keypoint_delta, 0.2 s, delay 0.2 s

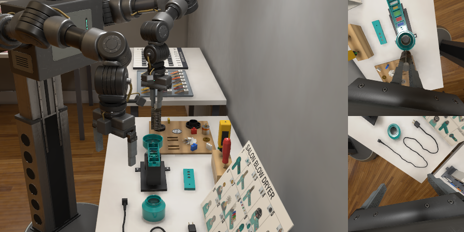R -145 550 922, 0 100 0, 80 0 -60, 110. L -55 625 1433, 0 100 0, -90 0 44, 16. Base. Camera 900, 1 43 90, 100 -2 0

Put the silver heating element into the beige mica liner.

R500500500 L490500450504501496494500502 B500500500
